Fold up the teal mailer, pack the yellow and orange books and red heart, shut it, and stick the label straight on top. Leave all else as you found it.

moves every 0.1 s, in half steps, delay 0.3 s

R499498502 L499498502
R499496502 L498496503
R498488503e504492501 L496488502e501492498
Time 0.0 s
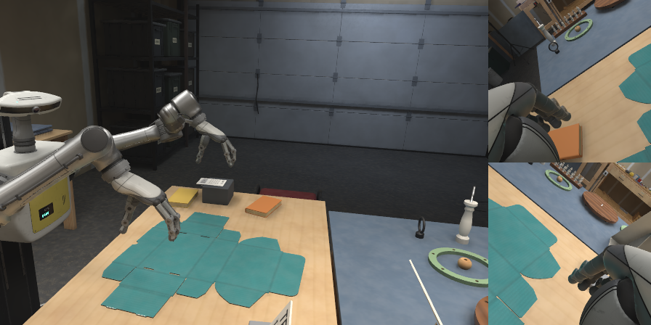C517 R446603447500600500599500490104t509490633i525612635m507613635r489613631e360589399 L476595566500600500401500510104t509510633i525388635m506387635r489387631e419583644

R496476502e504480501 L496476502e501480498
R496466502e504470501 L497466501e502470497
R497458501e504462501 L499460502e502462497
R499450502e505456503 L499450502e502456497
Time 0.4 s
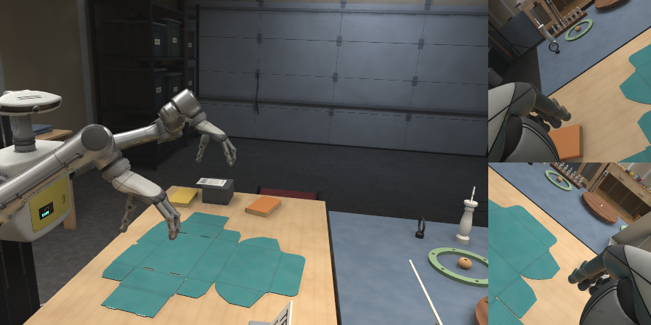C517 R446601447500600500599500490104t509490633i525612635m507613635r489613631e360588400 L476593566500600500401500510104t509510633i525388635m506387635r489387631e419582644

R499442502e508454505 L498442503e501452496
R498450503e508460503 L496450502e501458496
R498456503e506462502 L498458503e502464497
R498458503e504462501 L499460502e502464497
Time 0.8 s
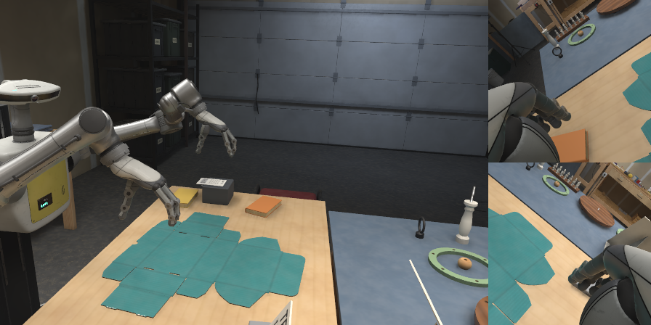C517 R446592447500600500599500490104t509490633i525612635m507613635r489613631e360579400 L476584566500600500401500510104t509510633i525388635m506387635r489387631e419573644

R499458502e504462501 L499460502e501462498
R497456501e504460501 L497458501e501460498
R496454502e504458501 L496454502e501460498
R498454503e506458502 L498454503e502460497
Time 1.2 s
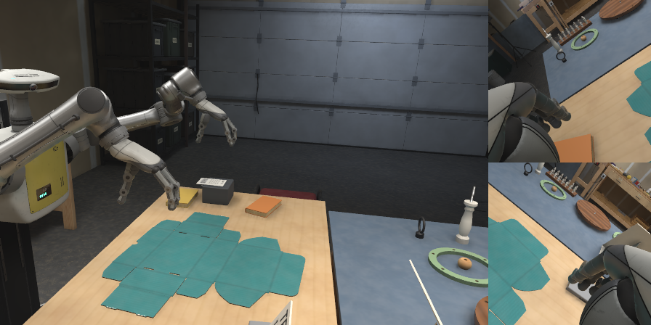C517 R446582447500600500599500490104t509490633i525612635m507613635r489613631e360570400 L476575566500600500401500510104t509510633i525388635m506387635r489387631e419564644

R498454503e506458502 L498454503e502458497
R499454502e506458502 L499454502e501456498
R499454502e504456501 L497454501e501456498
R496452502e505456503 L496454502e501458498
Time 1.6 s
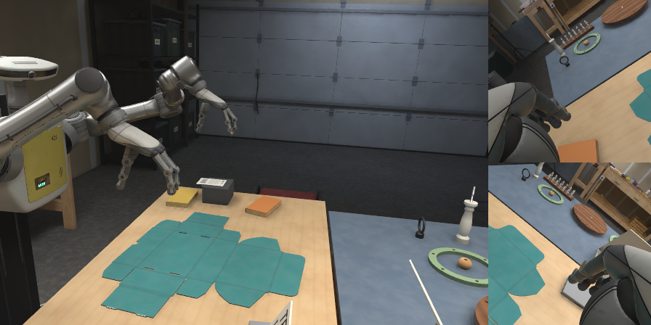C517 R446573447500600500599500490104t509490633i525612635m507613635r489613631e360561400 L476565566500600500401500510104t509510633i525388635m506387635r489387631e419555644

R496456502e505462503 L498458503e501462498
R498458503e506466502 L498460503e502466497
R499458502e506462502 L499458502e502464497
R499458502e504460501 L499458502e502462497
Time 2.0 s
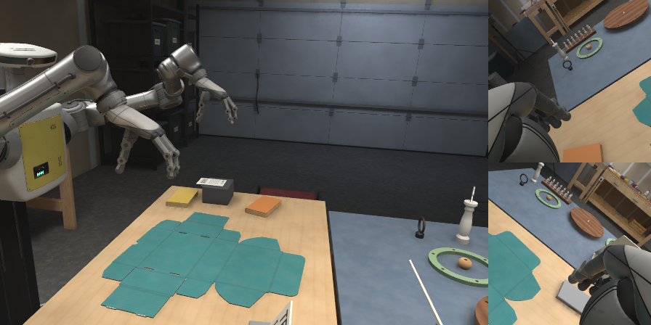C517 R446563447500600500599500490104t509490633i525612635m507613635r489613631e360551400 L476556566500600500401500510104t509510633i525388635m506387635r489387631e419545644

R496456502e506460502 L496458502e501460498
R496456502e506460502 L496456502e501460498
R498460503e504462501 L498460503e501462498
R498470503e503466499 L498470503e502468501
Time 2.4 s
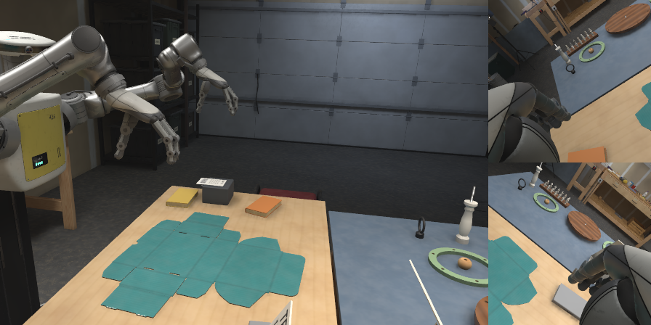C517 R446555447500600500599500490104t509490633i525612635m507613635r489613631e360543400 L476547566500600500401500510104t509510633i525388635m506387635r489387631e419537644

R499482502e503480499 L498482503e503482499
Le502492497
hold
hold
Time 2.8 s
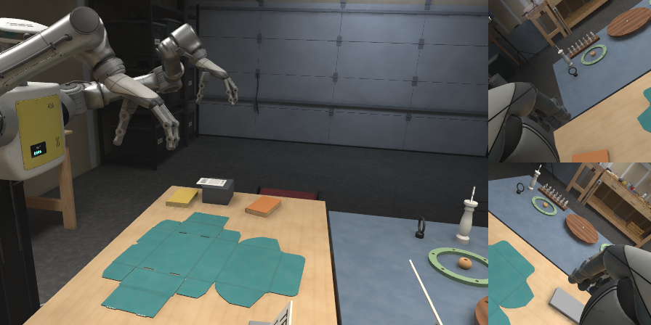C517 R446548447500600500599500490104t509490633i525612635m507613635r489613631e360535400 L476540566500600500401500510104t509510633i525388635m506387635r489387631e419529644

R496494502
hold
B499500498
R498498503 B490502487
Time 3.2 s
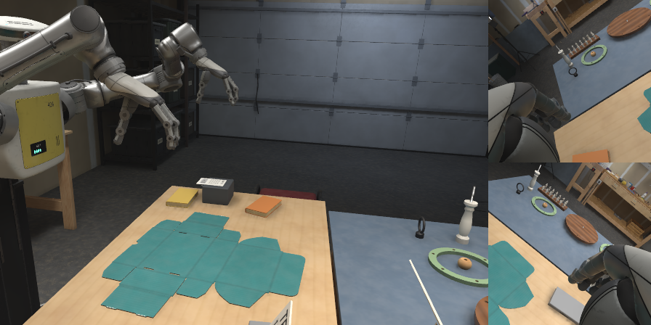C517 R446548447500600500599500490104t509490633i525612635m507613635r489613631e360534399 L476540566500600500401500510104t509510633i525388635m506387635r489387631e419527644

L497498501 B477505470
B466508455
B461509449
B464508453
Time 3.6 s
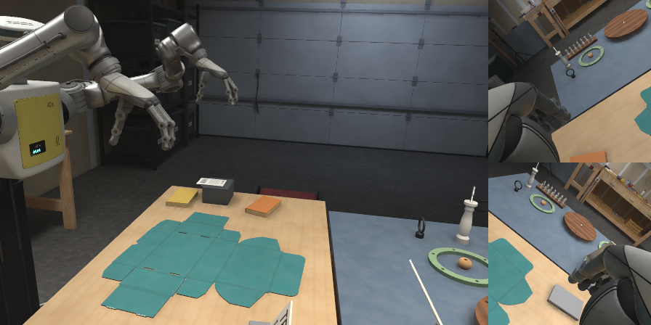C517 R442548444499600500599501487104t509490633i525612635m507613635r489613631e356534399 L475541563499600500401499513104t509510633i525388635m506387635r489387631e419527643

B474506466
B489503484
hold
hold
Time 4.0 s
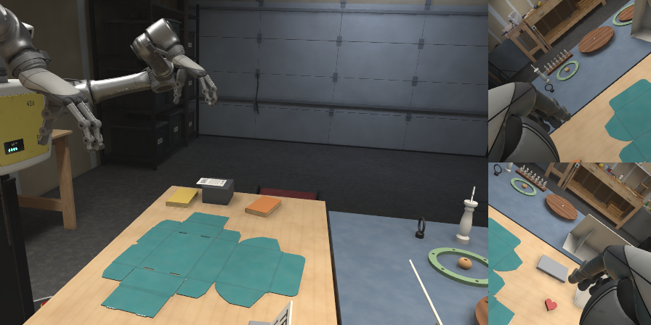C517 R408546432501600500596499474104t509490633i525612635m507613635r489613631e321533399 L457538545501600500404501526104t509510633i525388635m507387635r489387631e416527632

hold
hold
hold
hold
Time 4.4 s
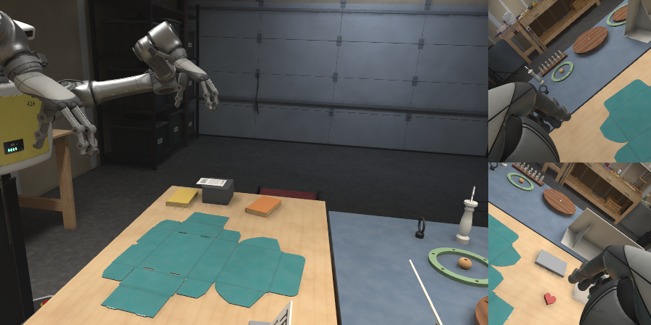C517 R410549431499600500596501472104t509490633i525612635m507613635r489613631e315534400 L460541543499600501404499528104t509510633i525388635m506387635r489387631e416528630

hold
hold
hold
hold
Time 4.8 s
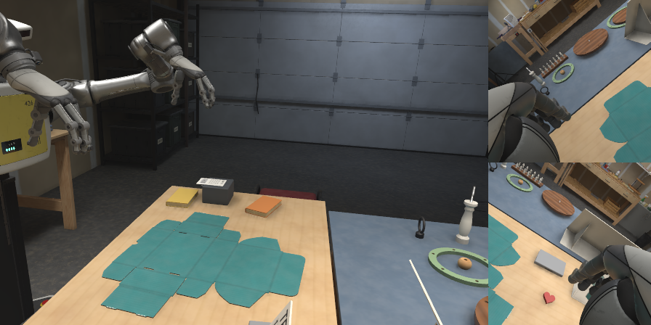C517 R407547431500600500596500472104t509490633i525612635m507613635r489613631e314534399 L458540543500600500404500528104t509510633i525388635m506387635r489387631e416527630

R495496504i499500500m500498500 L495496504
Ri497500500m499479498r499489501
Ri494500500m498453484r499455493
Ri493500500m500441458r500436468
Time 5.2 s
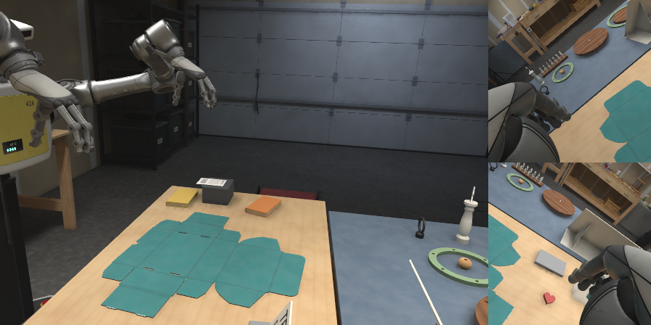C517 R408547431500600500596500472104t509490633i525612635m507613635r489613631e315534400 L458540543500600500404500528104t509510633i525388635m506387635r489387631e416527630

Rm501457454r501445443
Ri497500500m502481466r502474449
hold
Rm500499493
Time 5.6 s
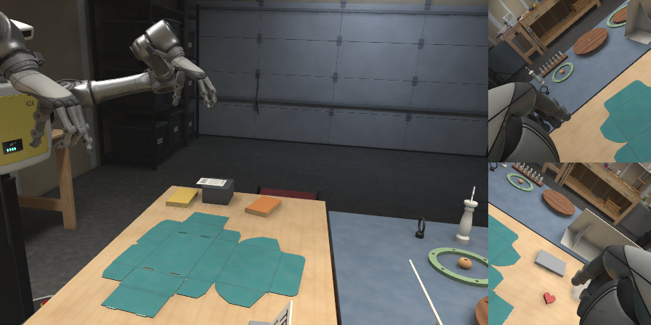C517 R408548431500600500596500472078t509490633i518612634m505556607r487556613e315534400 L459540543500600500404500528104t509510633i525388635m506387635r489387631e416528630

Rm500500495r500501497
R499500504
R500502514506500499500r500500499
R505508532514500497500e509508501
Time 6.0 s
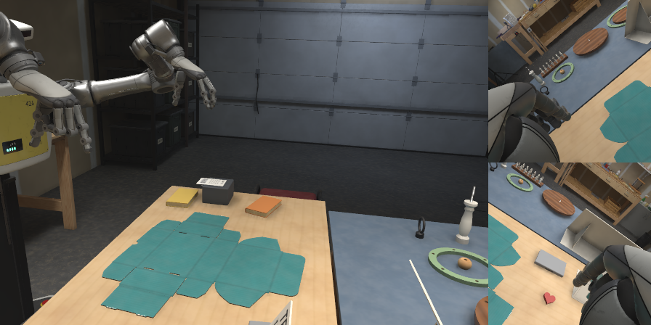C517 R408548431500600500596500472073t509490633i516612634m506547583r489543573e315534400 L458540543500600500404500528104t509510633i525388635m506387635r489387631e416527630

R511516550522500495500e513512502
R514522571532502495500e513514502
R515524591544504498500e516518501
R513526609555506500500e516520501
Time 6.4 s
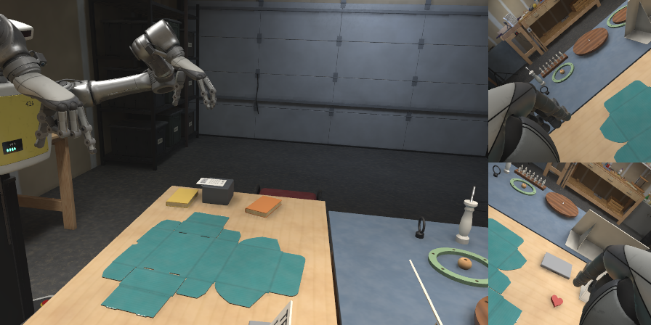C517 R409549435501600507596501472073t509490633i516612634m506547581r489543571e315534400 L458540543500600500404500528104t509510633i525388635m506387635r489387631e416528630

R510524624567508503500e518524502
R503518635579514511500e521536501
R497508641591518518500e521536504
R492498640600524529500e518540502
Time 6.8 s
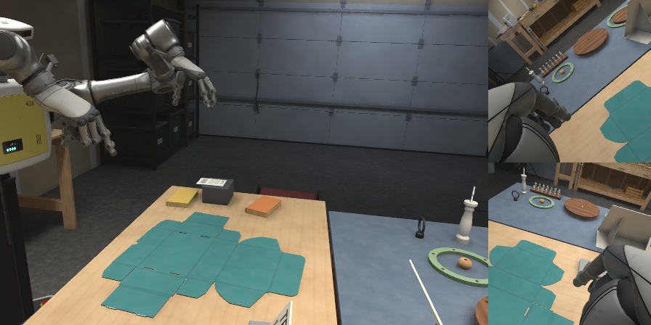C517 R412555457503592540595510471073t509490633i516612634m507547581r489543571e318537400 L458540543500600500404500528104t509510633i525388635m506387635r489387631e416527630

R492486630608530544500e519544503
R496478617613534557500e521548504
R505478596618538572500e520554506
R515478572620542587500e517556506
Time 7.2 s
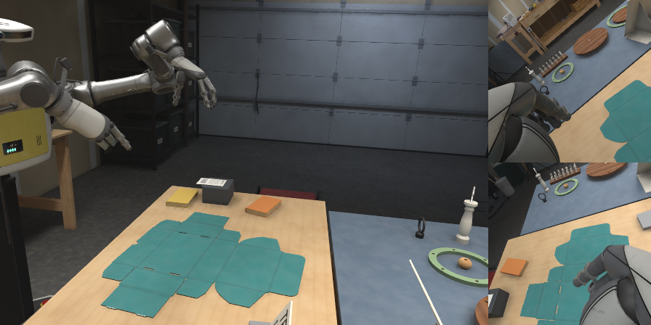C517 R412554488501548588586545475073t509490633i516612634m507547581r489543571e321543400 L459540543500600500404500528104t509510633i525388635m506387635r489387631e416528630

R529492547618546601500e518560509
R542510527617546610500e521560511
R552532512616544616500
R565542502615544617500
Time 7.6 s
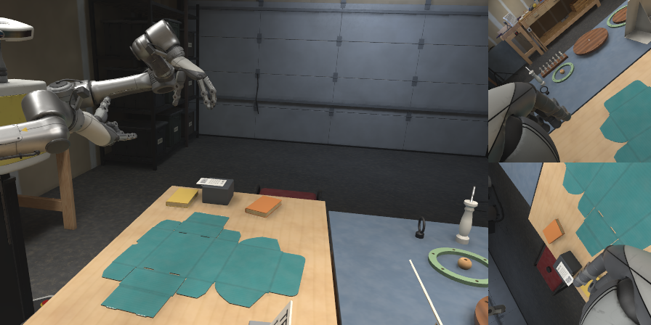C517 R415547506525473593542589515073t509490633i516612634m507547580r489543571e325552401 L459540543500600500404500528104t509510633i525388635m506387635r489387631e416527630

R576546497612546613500
R573564497610546614500
R561588501605546614500e544558538
R542608513598544614500e540558541
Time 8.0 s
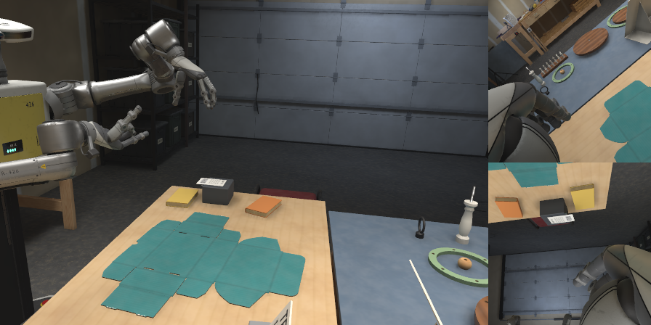C517 R430552506582461541488559580073t509490633i516612634m507547580r489543571e330564404 L458540543500600500404500528104t509510633i525388635m506387635r489387631e416528630

R521620523590544608500e539554542
R500628533580542604500e536548540
R482624538570542598500e533544541
R468616541558542590500e529542540
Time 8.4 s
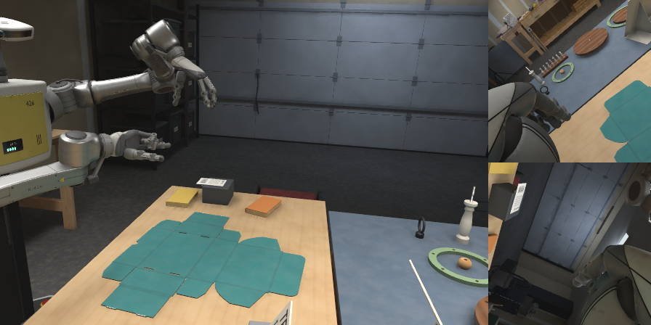C517 R443575506596526503503480598073t509490633i516612634m507547580r489543571e339576412 L459540543500600500404500528104t509510633i525388635m506387635r489387631e416527630

R457604544546538583500e527532536
R453590543536534573500e523528534
R452574538528532563500e521524530
R455560533520528554500e519518526
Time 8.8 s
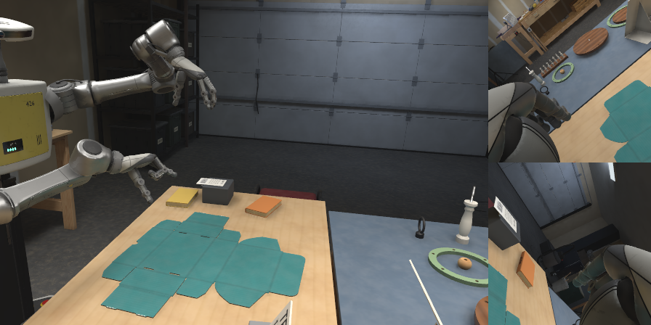C517 R438603514558581506554456572073t509490633i516612634m507547580r489543571e346586420 L459540543500600500404500528104t509510633i525388635m506387635r489387631e416527630

R459546526513522542500e515514521
R467532521509516530500e511510517
R477520514506510520500
R488508507502504511500
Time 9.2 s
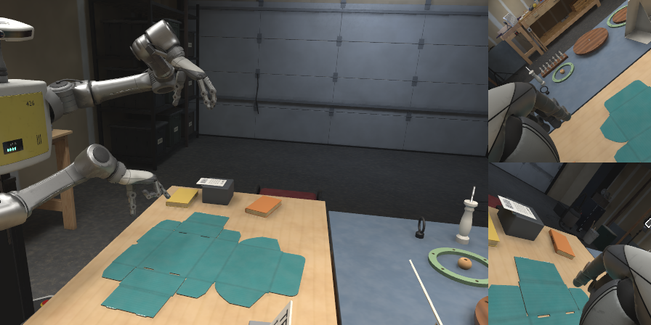C517 R427619522520597515583475549073t509490633i516612634m507547580r489543571e349592426 L459540543500600500404500528104t509510633i525388635m506387635r489387631e416527630

hold
R497498501
hold
hold
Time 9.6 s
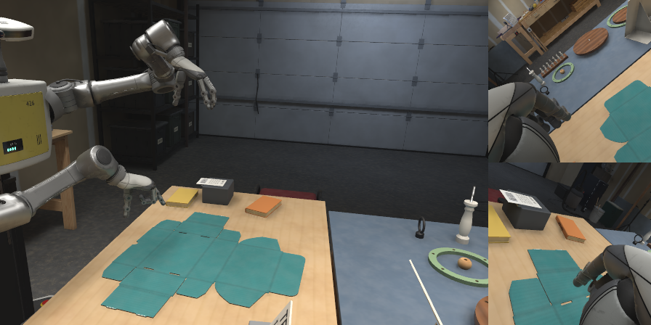C517 R423623524508598518589485543073t509490633i516612634m507547580r489543571e351594429 L459540543500600500404500528104t509510633i525388635m506387635r489387631e416527630

hold
hold
R496498499
hold
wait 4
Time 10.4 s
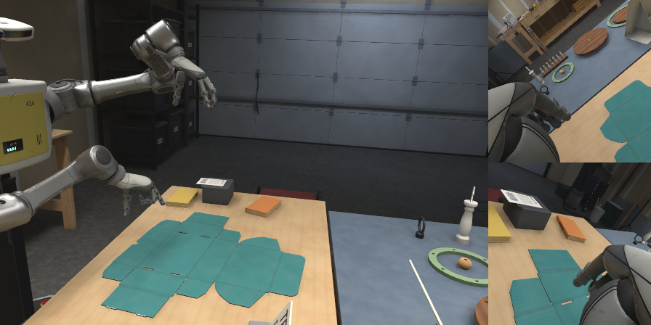C517 R422623524508598518589485543073t509490633i516612634m507547580r489543571e351594429 L459540543500600500404500528104t509510633i525388635m506387635r489387631e416527630

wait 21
L498516492500508500500
L501536484500518500500
L505556477500526500500
L507568471500532500500
L506576468500534500500
L507578467498536499500
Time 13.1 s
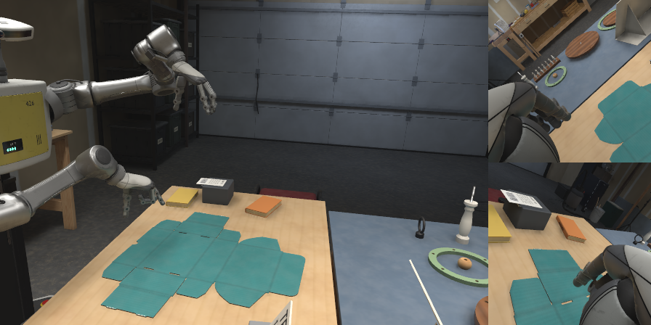C517 R422623524508598518589485543073t509490633i516612634m507547580r489543571e351594429 L459545541500600501407500536104t509510633i525388635m506387635r489387631e417530630

L507580467498536499500
L507580467497536501500
L507580467497536501500
L507580467498536499500
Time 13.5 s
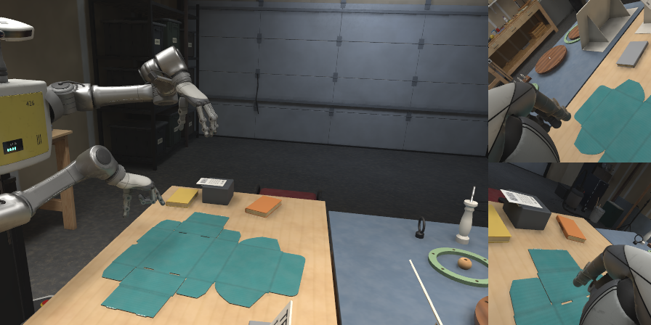C517 R422623524508598518589485543073t509490633i516612634m507547580r489543571e351594429 L461562534500600501419500559104t509510633i525388635m506387635r489387631e418541630

L507580467498538499500
L507580467500538500500e503540478
L508580469500536500500
L507578467498536499500
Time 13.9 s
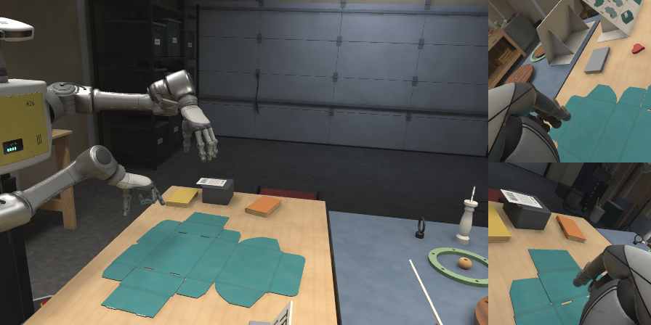C517 R422623524508598518589485543073t509490633i516612634m507547580r489543571e351594429 L463579527500600500438500578104t509510633i525388635m506387635r489387631e419552628

L507578467498536499500
L507580467498536499500
L507576467498534499500
L505572470498532499500
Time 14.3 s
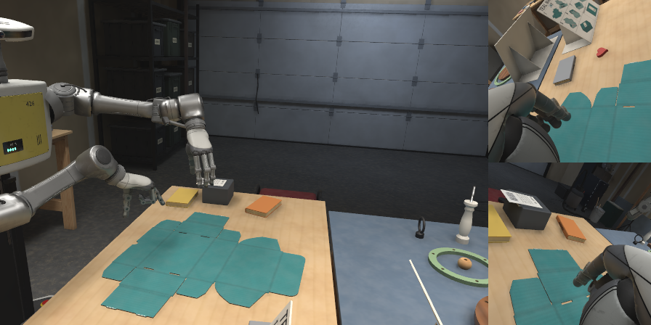C517 R422623524508598518589485543073t509490633i516612634m507547580r489543571e351594429 L465596520500600500462500592104t509510633i525388635m506387635r489387631e419560623

L505560474500528500500
L503544481500522500500
L499522490
hold
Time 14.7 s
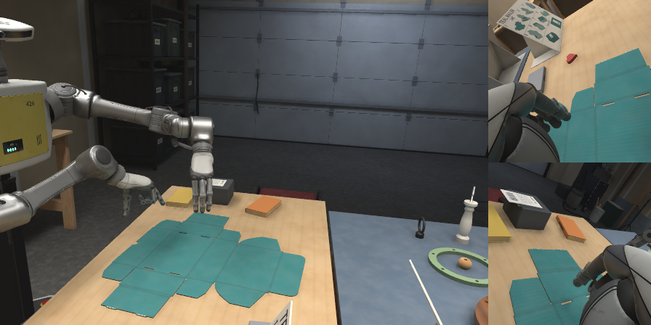C517 R422623524508598518589485543073t509490633i516612634m507547580r489543571e351594429 L467613513500600500486500599104t509510633i525388635m506387635r489387631e420568614

hold
hold
hold
hold
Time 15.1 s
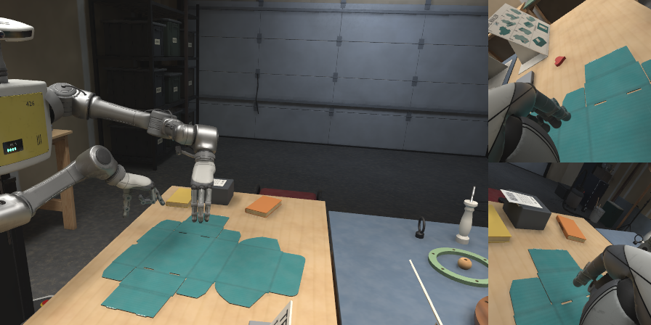C517 R422623524508598518589485543073t509490633i516612634m507547580r489543571e351594429 L468617511500600500493500600104t509510633i525388635m506387635r489387631e419571609

L497496501
hold
hold
L497498501500502500500
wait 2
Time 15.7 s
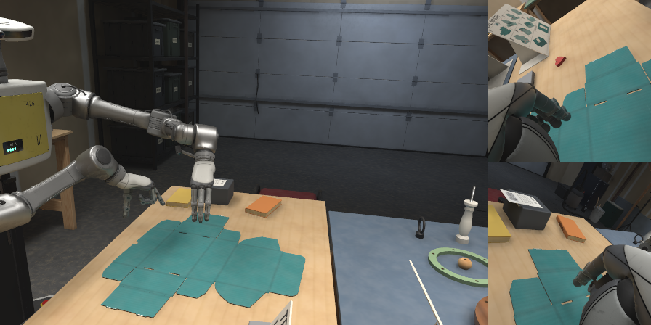C517 R422623524508598518589485543073t509490633i516612634m507547580r489543571e351594429 L468617511500600500493500600104t509510633i525388635m506387635r489387631e419571609

hold
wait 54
R499502502t501505501i500493501 L496516502
R499508502t501508501i500490501 L496536502
R497514501t502511501i500488501 L495558504
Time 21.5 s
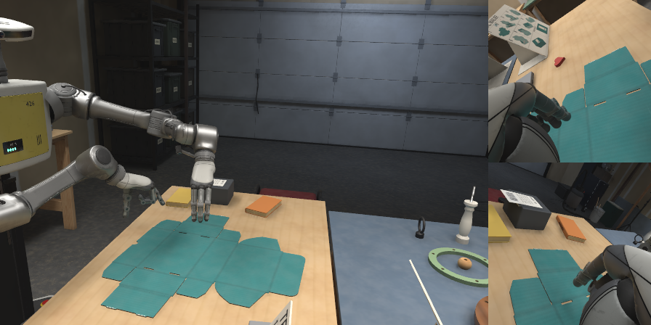C517 R422623524508598518589485543073t509490633i516612634m507547580r489543571e351594429 L468617511500600500494500600104t509510633i525388635m506387635r489387631e419570608

R497516501t502510500i500490500 L495570504e490534493
R497518501t502509500i500490497 L495578504e488536492
R497520501t502509496i500489493 L495574504
R499520502t502510493i500490490 L493562503
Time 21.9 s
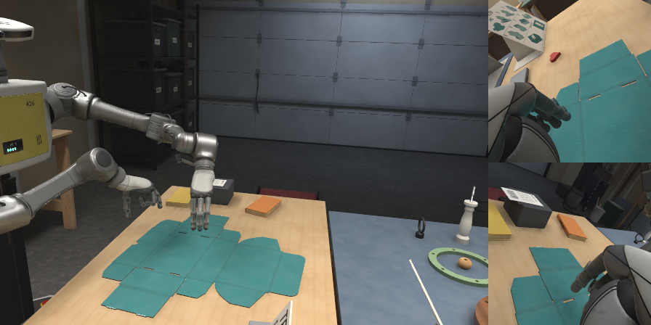C517 R422626524508598518589485543058t510500634i516600636m507547580r489543571e350595429 L467626511499600500494500600104t509510633i525388635m506387635r489387631e418574608

R499518502t503510490i500493492 L496548502
R497520501t502507493i500496495 L496536502
R496520502t501504495i500497497 L496530502
R496520502t501502497i500498499 L497526501
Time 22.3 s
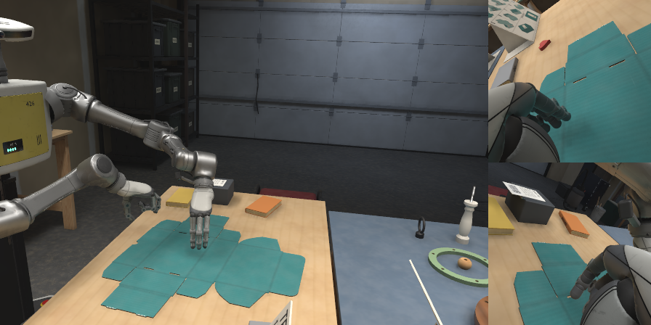C517 R422630524508598518589485543038t513512629i516586627m507547580r489543571e349598430 L467641511499600500494500600104t509510633i525388635m506387635r489387631e416582607

R499520502 L499524502
R500520500t500501501i500499500 L498524503
R500522500t500505502i501493498m500500498r500500499 L498522503504498501500
R502522501t500501500i500499500m500500499r500501500 Lm499498502
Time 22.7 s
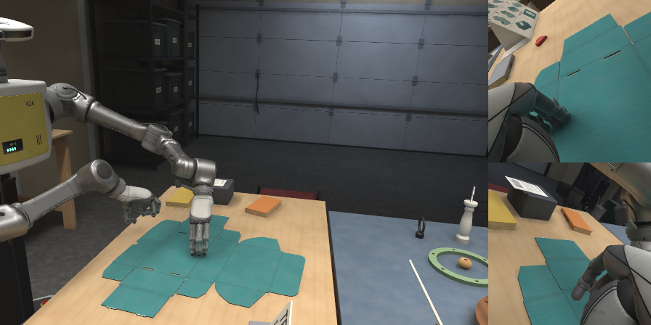C517 R422634525508598518589485543030t514518622i516582623m507547580r489543571e347600431 L467646511500600499494501600104t509510633i525388635m507389634r489387631e415585606

R502522501i500501501m501500500 Lm499498502
R500520500i499504501m500500501r500500501
R500518500 Lm498497502
R500516500
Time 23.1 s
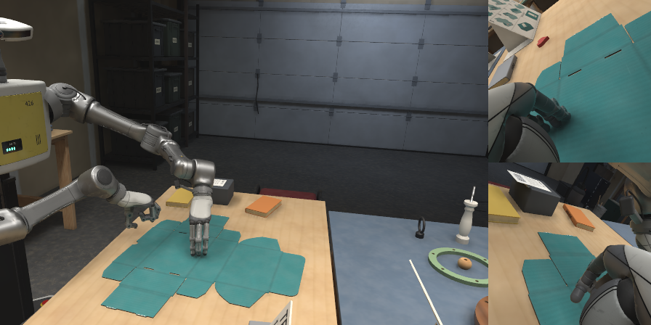C517 R422639525508598518589485543026t515521623i517579623m507547579r489544571e346603432 L467646511502600497493503600104t509511633i525388635m507389634r489387631e414586607

R501512498
R501506498 Lt500499500m498496502
hold
Lm497495502
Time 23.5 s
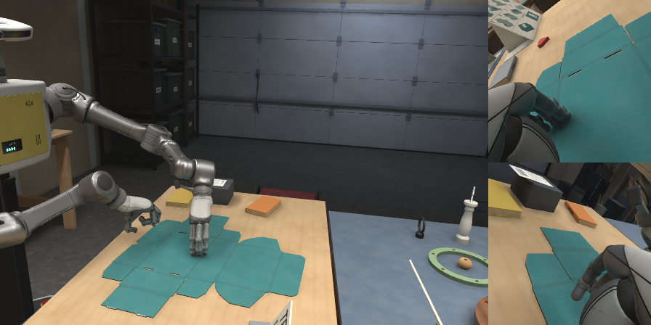C517 R422643525508598518589485543029t515519622i516582623m507547580r489543572e345605433 L467646511502600497493503600104t509511633i525388635m507389635r489387631e414586607

Lt500498501
hold
Lm497495501
hold
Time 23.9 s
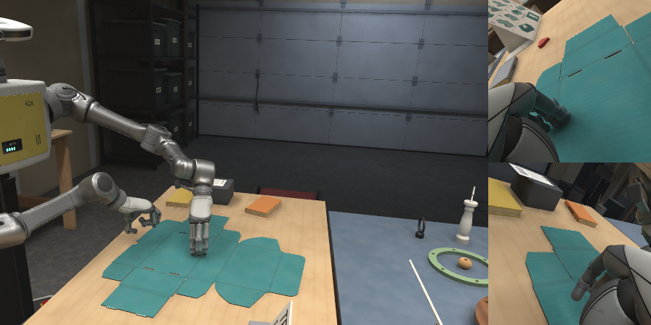C517 R422643525509598518589485543029t515519622i516582623m507547580r489543572e344606433 L467646511502600497493503600104t509511633i525388635m507389636r489387631e414587607

R503500499 Lm497494500
hold
Lm496494500
hold
hold
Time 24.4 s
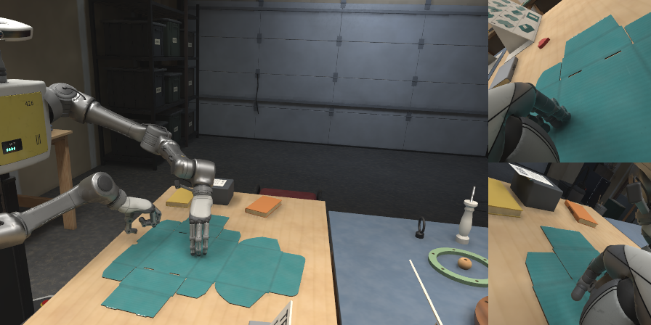C517 R422643525509598518589485543029t515519622i516582623m507547580r489543572e344606433 L467646511502600497493504600104t509510633i525388635m507388636r489387631e414587607

R500520500 Lm496494500
R501534498 Lm496493500
R507528497 Lt500499500
R510510495
R513500494 Lm497494501
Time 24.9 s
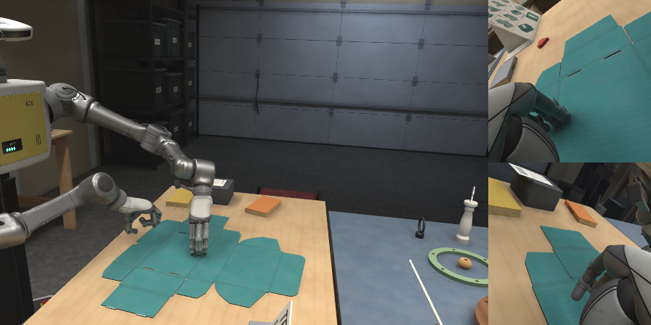C517 R422645525509598518589485543029t515519622i516582623m507547580r489543572e344607433 L467646512502600497494503600104t509510633i525388635m507388635r489387631e414587607

R513500494
R510500495t500501500
Rt501503500e504492498 Lt500498500m499501501
Rt501505500 L496520502505500503500t500497500m500503501
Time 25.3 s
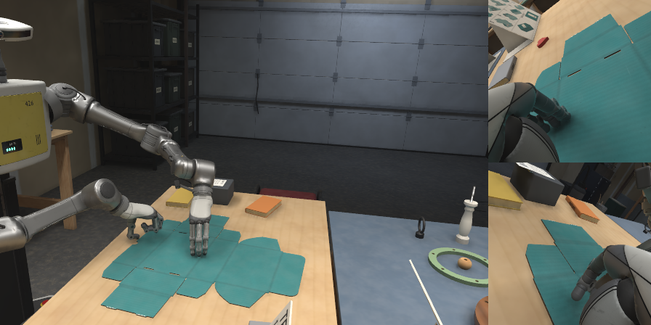C517 R424648524508598518589485543030t514518622i516582623m507547580r489543572e344608434 L467646511502600497493503600104t509511633i525388635m505385635r489387631e414586607

Rt501506499 Lm501505502
Rt501507499 Lt501495501m501506502
R504498498t501507499 Lt501494502m502507502
R507490497t501508499 L496520502m502509502
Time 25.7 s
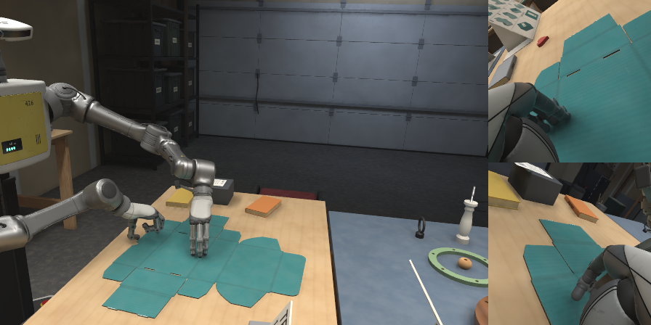C517 R425648524508598518589485543032t514516623i516582623m507547580r489543572e344607434 L467646511502600498493502600104t509511632i525388635m503380635r489387631e414586606

R509480497t501509499 Lm503510502
R512472496 Lt501495501m503511502
R513466494t502510499 Lm503512503
R519460493t502511498 Lm503513503
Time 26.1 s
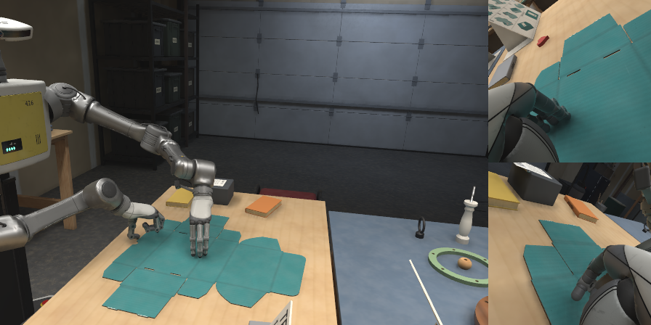C517 R425647524508598518589485543032t514516622i516582623m507547580r489543572e345607434 L467646511501600498493502600104t509511632i525388635m504381634r489387631e414586606

R520456494t501503499 Lm503513503
R523454494t499496500 Lm503514503
R522458493 Lm503515503
R494476494497500498500t499496501 Lm503516503
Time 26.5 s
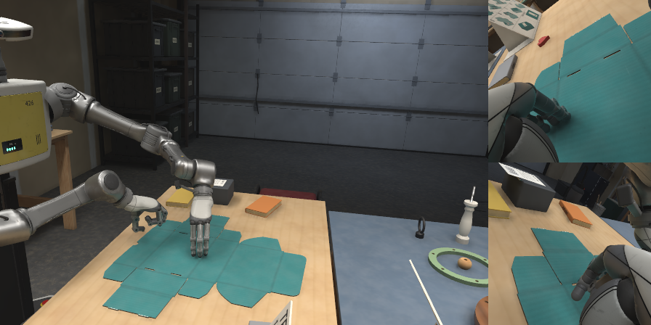C517 R428640523508598518589485543023t516525621i516582623m507547580r489543572e347603433 L467646511501600498493503600104t509511632i525388635m505383634r489387631e414586606

R461498494491502496500e489500488 Lm503517503
R445528488484502495500
R453550481483502494500 Lm503518502
R478558471488502497500 Lm503519502
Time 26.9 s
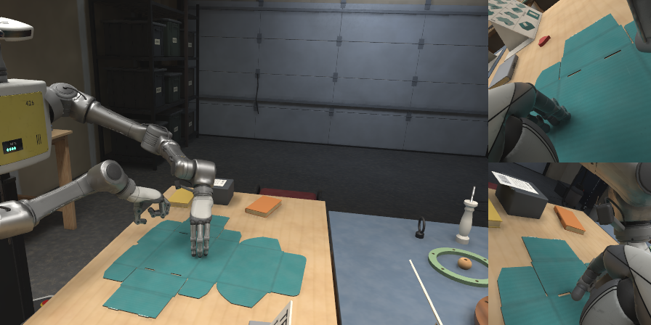C517 R429633522510598516589484543027t515521622i516582623m507547580r489543572e351597431 L467646511501600497492503600104t509512632i525388635m506383635r489387631e414586606

R501550465 Lm503519502
R519534460 Lm502519502
R526516460 Lm501518503
R528482464 Lm501518503
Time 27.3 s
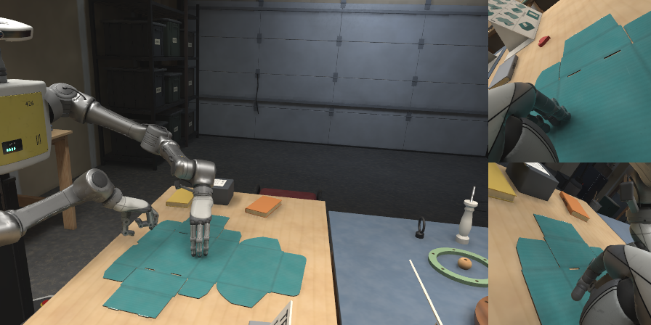C517 R422643516513599506589486543028t515520622i516582623m507547580r489543572e344602429 L467646511502600497493503600104t509512632i525388635m507385634r489387631e414586607

R528452468
R534442470
R542450468
R551464462500502500500e520452487
